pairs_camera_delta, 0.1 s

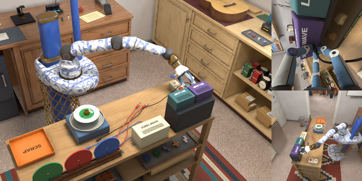R 352 -29 1933, 59 80 -13, -5 20 98, 7, tips 0 -21 148, 5 3 145, -7 1 145. Base. Camera 1385, 5 -76 -64

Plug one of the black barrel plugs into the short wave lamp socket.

position x=-3 y=+6 z=-1 rotation rx=+0.2 ry=+0.0 rz=+0.2 grip=+2 thumb thumb_x=+0 thumb_y=+5 thumb_z=-1 index index_x=-9 index_y=-19 index_z=-12 middle middle_x=+3 middle_y=+1 middle_z=-1 | base forward=+0 left=+0 turn_left=+0.0
